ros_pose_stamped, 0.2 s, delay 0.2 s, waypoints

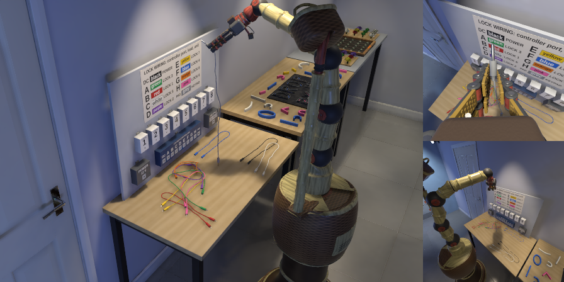R 602 134 742, 51 54 -67, 73 -69 -1, 12. Base. Camera -832 1452 1453, 62 -57 -54, -67 -74 1
pose: {position: {x: 0.6023, y: 0.1341, z: 0.7425}, orientation: {x: -0.841, y: -0.359, z: -0.371, w: 0.163}}
gripper: {position: 0.0123}
base: {forward: 0.0000, left: 0.0000, turn_left: 0.000}

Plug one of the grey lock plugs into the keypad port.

pose: {position: {x: 0.6114, y: 0.0907, z: 0.6755}, orientation: {x: -0.855, y: -0.349, z: -0.355, w: 0.149}}
gripper: {position: 0.0000}
base: {forward: -0.0001, left: 0.0001, turn_left: 0.000}
